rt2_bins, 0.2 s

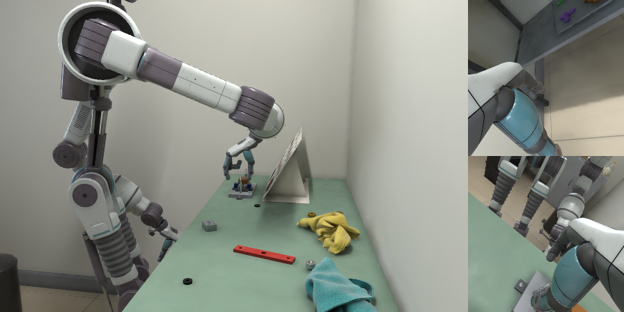R 483 131 877, 0 1 -100, -98 18 1, 43, tips 22 14 153, 21 101 155, 9 53 89. L 216 303 445, -6 16 -99, -100 -1 6, 119, tips 22 14 152, 30 -130 154, 6 -130 154. Camera 182 -1447 1281, 17 97 -20, 98 -18 0

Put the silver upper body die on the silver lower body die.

0 110 87 126 128 128 139 160 128 128 128 128 128 128 128 128 129 128 128 128 128 128 128 0 128 128 128 128 128 128 128 128 128
